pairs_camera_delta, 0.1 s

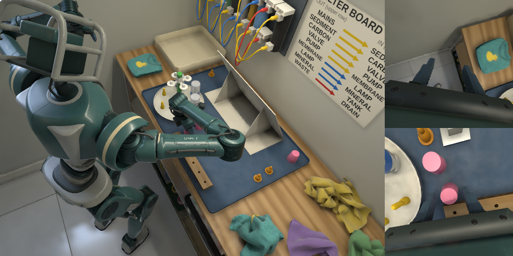R -19 1 1217, 17 49 86, 48 72 -50, 55. L -494 -423 1263, -5 20 98, 100 5 4, 59. Base. Camera 1877, 6 -60 -80

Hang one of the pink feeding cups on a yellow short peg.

R: position x=+0 y=+4 z=+5 rotation rx=+0.0 ry=+0.2 rz=+0.2 | L: position x=+0 y=+0 z=+0 grip=+1 | base forward=+0 left=+0 turn_left=+0.0
